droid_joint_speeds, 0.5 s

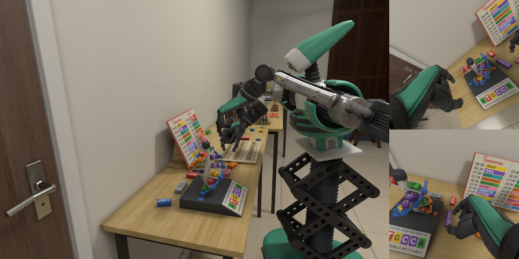R joints 103 13 -96 115 -133 89 -42, 445 116 156, 18 41 -89, 91 -41 -1, 17, tips 15 25 125, 15 70 125, 6 44 74, -10 40 66, -21 39 60. L joints 140 91 -106 114 95 -75 7, 462 366 293, 2 0 -100, -95 30 -2, 29, tips 15 -16 124, 15 -78 125, 6 -44 74, -10 -40 66, -22 -39 60. Torso joints 211. Base. Camera 532 1167 519, 6 -97 -25, -100 -5 -4

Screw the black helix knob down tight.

done
